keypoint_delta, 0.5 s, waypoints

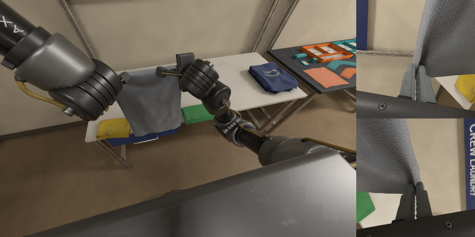R 4 289 444, -22 42 88, -10 -91 41, 5. L -249 289 379, -22 42 88, 10 91 -40, 5. Base. Head -14 54. Camera 1604, 0 81 58, 100 0 0

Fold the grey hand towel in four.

R499501503501505498500497502 L499501503501505498500496502 B501500500
